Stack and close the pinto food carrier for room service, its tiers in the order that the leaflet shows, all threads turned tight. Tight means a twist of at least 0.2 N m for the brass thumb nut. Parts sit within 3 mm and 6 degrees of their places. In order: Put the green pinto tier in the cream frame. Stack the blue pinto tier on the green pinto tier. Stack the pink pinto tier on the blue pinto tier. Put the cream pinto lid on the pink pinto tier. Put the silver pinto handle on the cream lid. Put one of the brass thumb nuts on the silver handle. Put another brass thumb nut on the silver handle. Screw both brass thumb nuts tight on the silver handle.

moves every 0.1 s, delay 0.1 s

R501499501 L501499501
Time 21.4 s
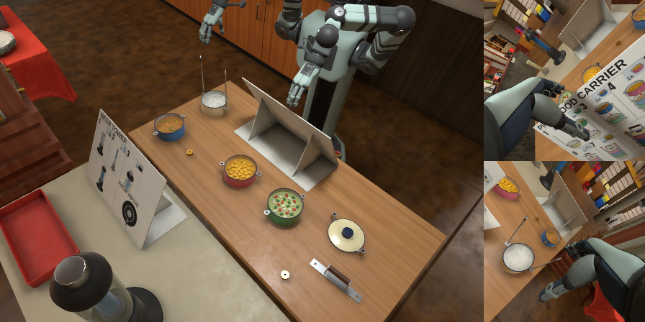C551 R476669552501600500436500423081t513490603i518589604m503590605r489590602e554616577 L551670461500600501563499578081t513510603i518411604m503411605r489410602e631622500

R500500501
R498503500
R495507498501499499500e493500501
R493511496502498499500e489499504
R490515495503497499500e486500505
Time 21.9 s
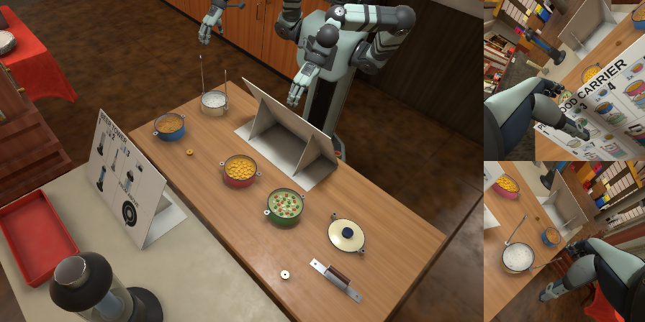C551 R474671552501600501437502422081t513490603i518589604m503590605r489590602e551616578 L551670461500600501563499578081t513510603i518411604m503411605r489410602e631622500

R488520493504496499500e481501505
R487524490503496498500e478501506
R488526487503495498500e475502508
R489527485503494498500e473504509
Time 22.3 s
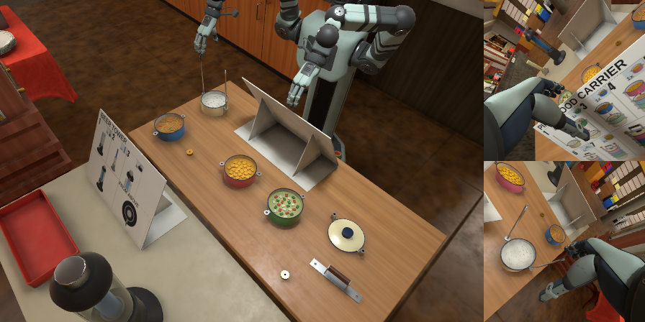C551 R468681548504600507442508419081t513490603i518589604m503590605r489590602e542616581 L551670461500600501563499578081t513510603i518411604m503411605r489410602e631622500

R490528482503494498500e471505510
R492526479502494498500e469507512
R495524478500493498500e468509514
R498519477499493498500e469510514
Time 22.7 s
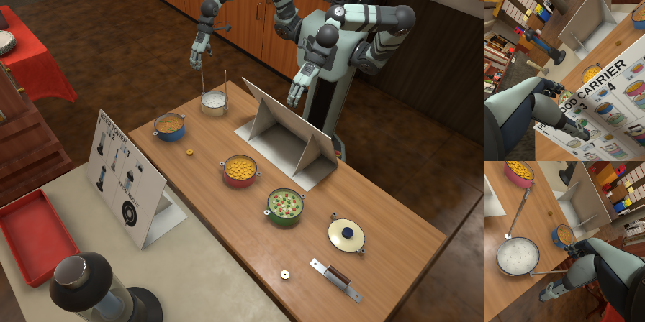C551 R464693539507599511451513414081t513490603i518589604m503590605r489590602e529619587 L551670461500600501563499578081t513510603i518411604m503411605r489410602e631622500

R500514476498494497500e468512516
R501509477497495497500e469514517
R502504480496496497500e471516518
R505498482495496497500e474516517
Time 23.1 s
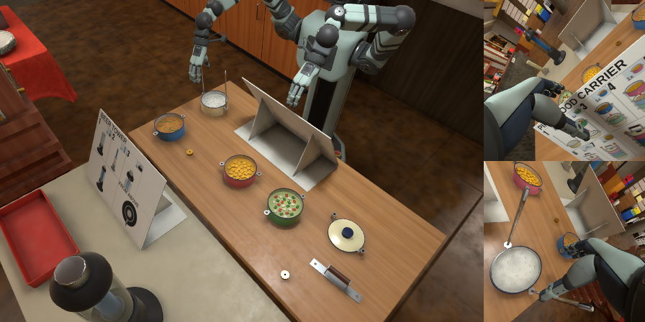C551 R463699529511599509459513409081t513490603i518589604m503590605r489590602e515625595 L551670461500600501563499578081t513510603i518411604m503411605r489410602e632622500

R509496482495495499500e478515515
R514494484496493502500e482513512
R516492486497492503500e485512510
R516490490498493504500e487511509
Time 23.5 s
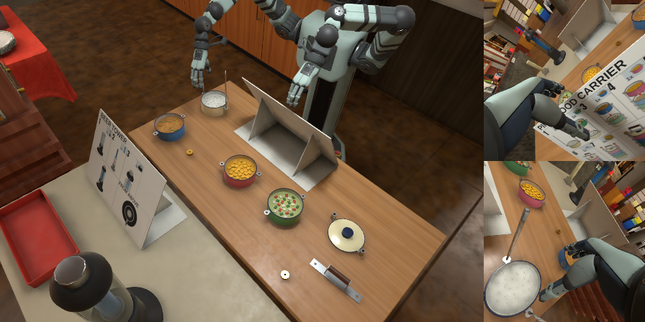C551 R468697520511599503470506405081t513490603i518589604m503590605r489590602e507630602 L551670461500600500563499578081t513510603i518411604m503411605r489410602e632622500

R514488494498494504500e489511509
R512486497498494504500e490510508
R510486500498494503500e491509507
R508486502499495503500e493508506
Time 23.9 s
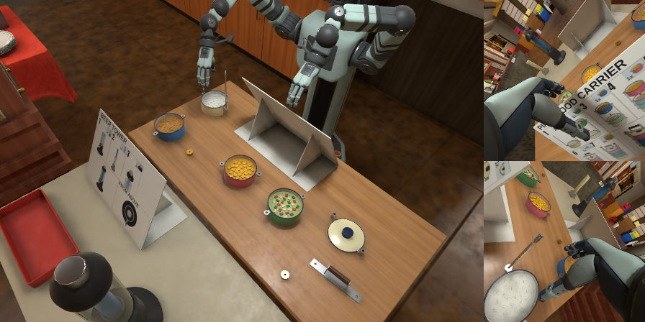C551 R473693518505600501478502403081t513490603i518589604m503590605r489590602e503634607 L551670461500600501563499578081t513510603i518411604m503411605r489410602e632622500

R507488504499496503500e494507505
R506489504499497502500e495506505
R505491504499497502500e497504503
R503494503e498503501
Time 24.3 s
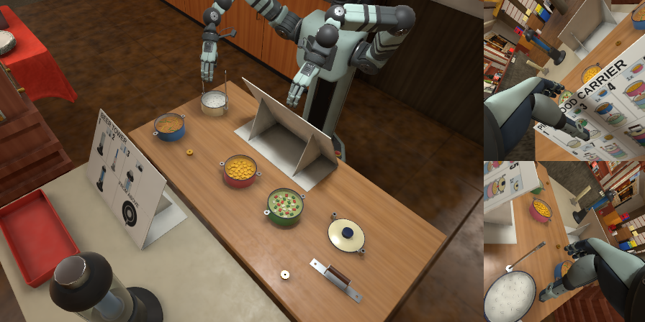C551 R475688519502600499483500401081t513490603i518589604m503590605r489590602e501637610 L551670461500600501563499578081t513510603i518411604m503411605r489410602e631622500

Re499502499
R502499501
hold
hold
R501499500
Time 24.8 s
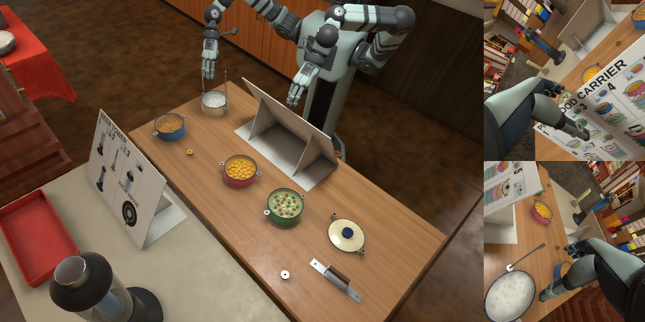C551 R475687520501600499484499401081t513490603i518589604m503590605r489590602e501637610 L551670461500600500563499578081t513510603i518411604m503411605r489410602e631622500

hold
L503500500
L509500499500499500500
L517500497500497500500
L530500494500495501500
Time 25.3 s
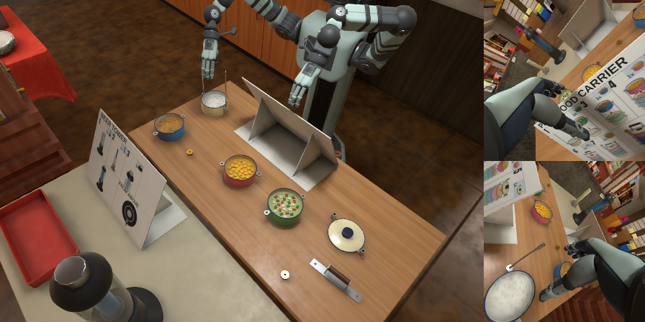C551 R475687520501600499484500401081t513490603i518589604m503590605r489590602e501637610 L554670460500600500561499579081t513510603i518411604m503411605r489410602e634622500

L541501491500493501500
L547506490500491500500
L547510491500491500500
L545516491500491500500
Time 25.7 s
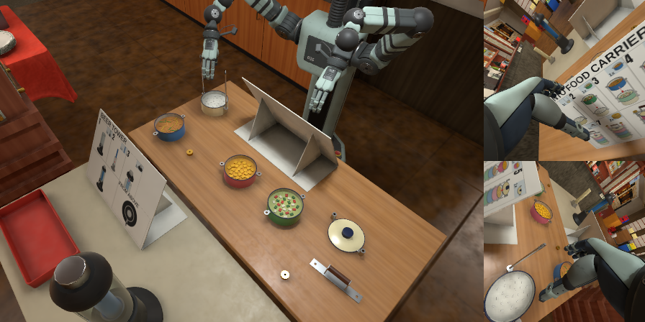C551 R475687520501600499484499401081t513490603i518589604m503590605r489590602e501637610 L573673456499600500551500586081t513510603i518411604m503411605r489410602e650623498

L543521491500491500500
L540526492500491500500
L536529493500491500500
L529528495500492500500e518516489
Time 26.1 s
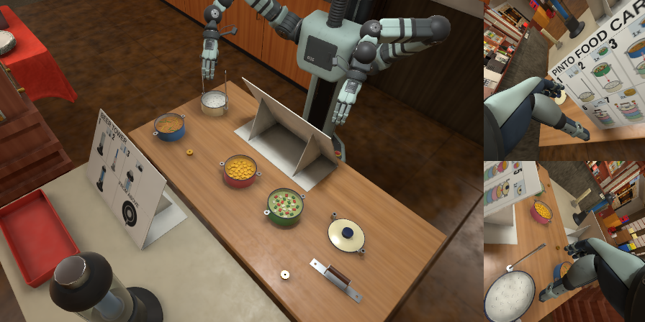C551 R475687520501600499484499401081t513490603i518589604m503590605r489590602e501637610 L591684452499600500538501592081t513510603i518411604m503411605r489410602e664629495

L521523496500494499500
L513516498500496499500
L507509500500498500500
L503503500
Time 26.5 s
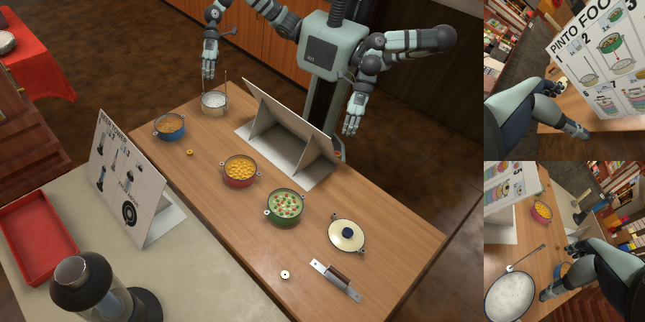C551 R475687520501600499484500401081t513490603i518589604m503590605r489590602e501637610 L597692450499600500532500595081t513510603i518411604m503411605r489410602e668633492

hold
L501500501
hold
R501498501 L501499501
R501495501e499496498 L501495501e498495499
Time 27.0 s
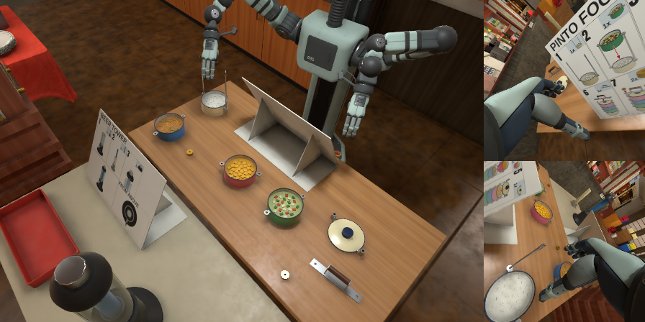C551 R476687520501600499484500401081t513490603i518589604m503590605r489590602e501637610 L597692450499600500532500595081t513510603i518411604m503411605r489410602e668634492

R501488501e499490498 L501488501e498489499
R500482501e500483498 L500481501e498482499
R501476501e501478497 L500476501e498478500
R501473501e502477497 L501473501e498477501
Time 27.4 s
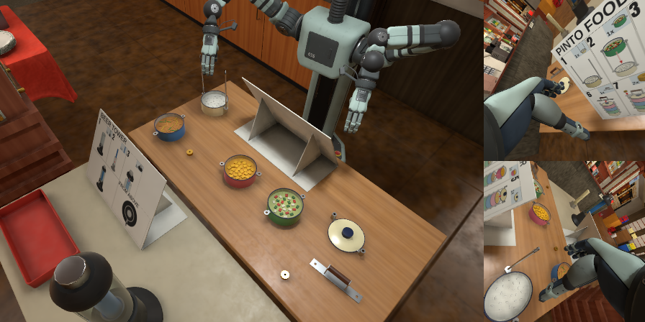C551 R476678520501600499484500401081t513490603i518589604m503590605r489590602e501630610 L597683450499600500532500595081t513510603i518411604m503411605r489410602e668626493

R501476501e501479497 L501476501e498479500
R501480501e500481498 L501480501e498480499
R500479501e500480498 L500479500e498479500
R500480501e500481498 L500479500e498480499
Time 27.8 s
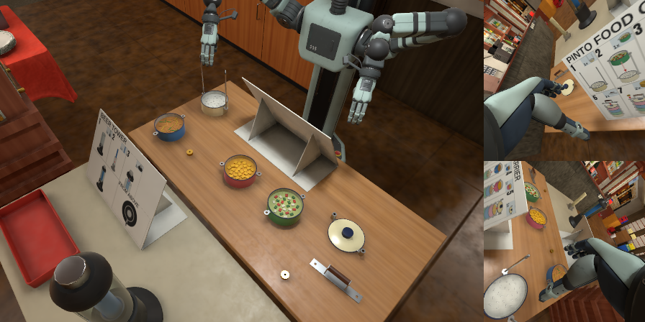C551 R475669520501600499484500401081t513490603i518589604m503590605r489590602e502621610 L597675450499600500532500595081t513510603i518411604m503411605r489410602e668617493

R501481501e499481498 L501481501e498481499
R501480501e499481498 L501480501e499480499
R501480501e499480498 L501480501e498480499
R501481501e499480498 L501481501e498480498
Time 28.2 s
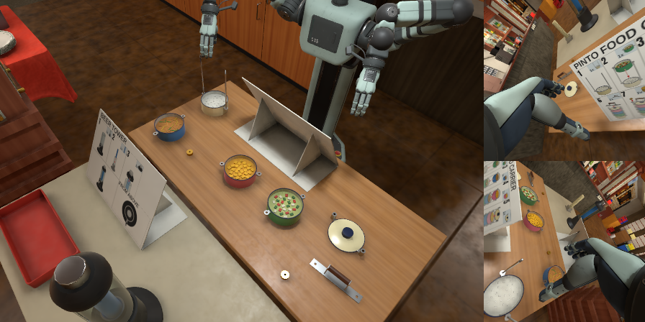C551 R475660520501600499484500401081t513490603i518589604m503590605r489590602e501612610 L597666450499600500532500595081t513510603i518411604m503411605r489410602e668608493

R501485501e498482499 L501486501e498482497
R501492501e498490498 L501492501e498489498
hold
hold
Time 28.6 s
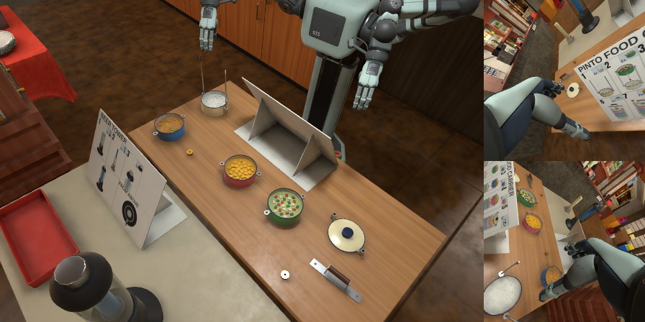C551 R476657520501600499484500401081t513490603i518589604m503590605r489590602e501607610 L598662450500600500532500595081t513510603i518411604m503411605r489410602e668603492

hold
R501498501
hold
B502502499
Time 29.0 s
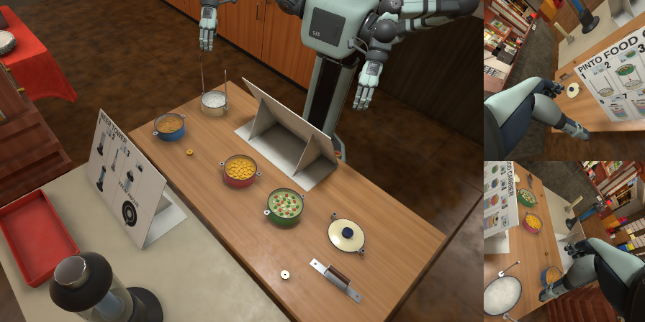C551 R476657520501600499484500401081t513490603i518589604m503590605r489590602e501607610 L598662450499600500532500595081t513510603i518411604m503411605r489410602e668603492

B507506496
B514511493
B521517490
B528523486
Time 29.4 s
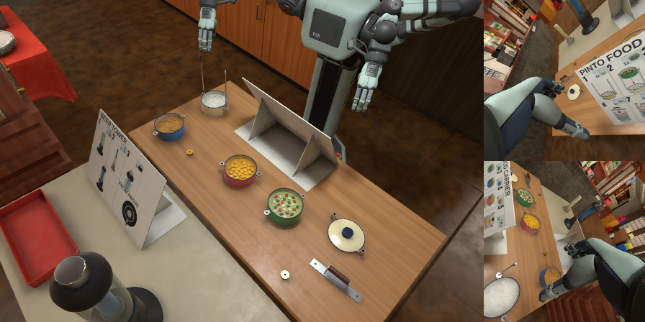C551 R474657516501600499482499402081t513490603i518589604m503590605r489590602e501607605 L595662444499600499534501594081t513510603i518411604m503411605r489410602e666603484

B535528483
B539532481
B543535478
B547538476
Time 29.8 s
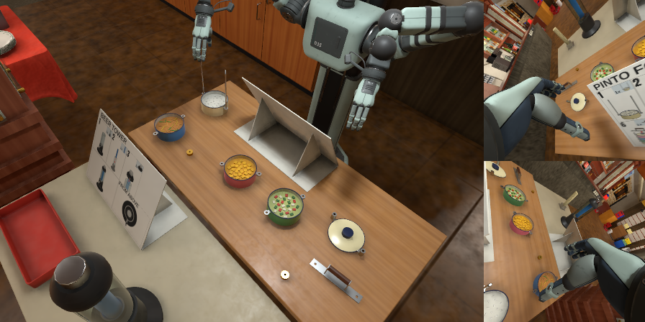C551 R470657501501600499476500403081t513490603i518589604m503590605r489590602e502607589 L586662422499600500540500592081t513510603i518411604m503411605r489410602e659603458

B550540475
B552542474
B553542474
B553542474
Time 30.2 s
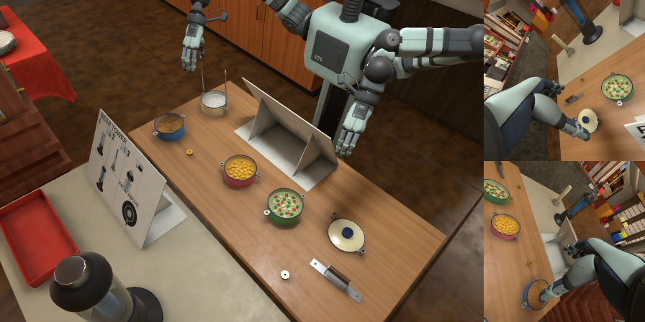C551 R462657481501600499468500405081t513490603i518589604m503590605r489590602e502607568 L570662392499600500548500588081t513510603i518411604m503411605r489410602e648603426

B551540474
B549539475
B545537477
B541534480
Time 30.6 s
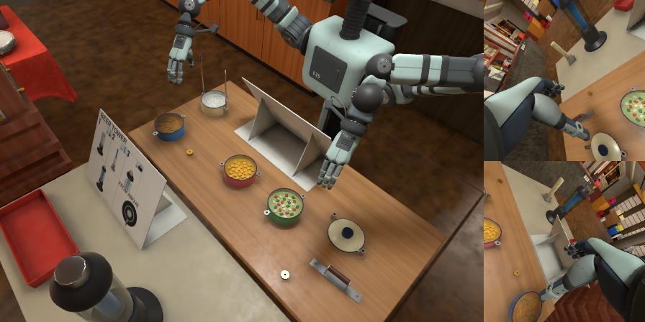C551 R454657467501600499462500408081t513490603i518589604m503590605r489590602e500607549 L557662371499600500554500584081t513510603i518411604m503411605r489410602e635603395

B536529482
B531525484
L500498504 B525521487
B518515491
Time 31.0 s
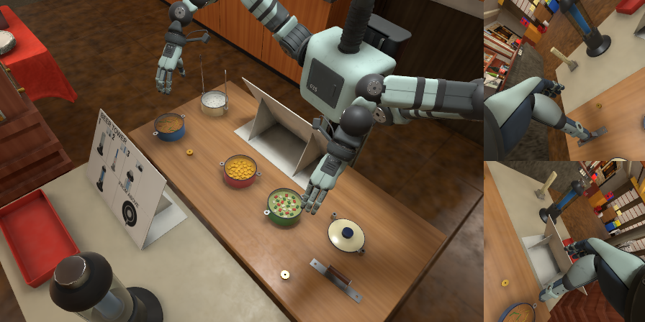C551 R448657456501600499457500410081t513490603i518589604m503590605r489590602e499607537 L546662355499600500558500582081t513510603i518411604m503411605r489410602e626603376

B511509494
B504503498
hold
hold
